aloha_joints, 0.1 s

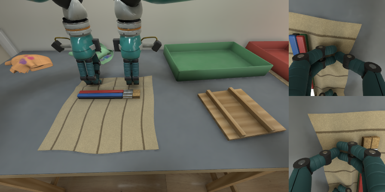R joints 79 9 -70 48 73 -81 -127, 516 37 16, -2 0 -100, -100 -1 2, 0, tips 0 -4 137, 12 7 141, -12 8 141. L joints 76 41 -79 74 -97 74 49, 519 165 14, -2 -1 -100, 100 1 -2, 0, tips 0 5 138, 12 -8 141, -12 -8 142. Torso joints 485. Base. Head 0 45. Camera 189 0 264, 71 0 -71, 0 -100 0
[1.320, 0.722, -1.382, 1.290, -1.687, 1.289, 0.848, 0.00, 0.000, 0.005, 0.138, 0.012, -0.008, 0.141, -0.012, -0.008, 0.142, 1.387, 0.159, -1.215, 0.839, 1.275, -1.419, -2.221, 0.00, 0.000, -0.004, 0.137, 0.012, 0.007, 0.141, -0.012, 0.008, 0.141, 0.485, 0.000, 0.000, 0.000, -0.002, 0.785]

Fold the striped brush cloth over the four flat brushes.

[1.319, 0.726, -1.383, 1.299, -1.686, 1.291, 0.853, 0.00, 0.000, 0.005, 0.140, 0.012, -0.006, 0.142, -0.012, -0.006, 0.143, 1.384, 0.160, -1.215, 0.844, 1.274, -1.421, -2.217, 0.15, 0.000, -0.018, 0.145, 0.012, 0.018, 0.146, -0.012, 0.019, 0.146, 0.486, 0.000, 0.000, 0.000, -0.005, 0.784]
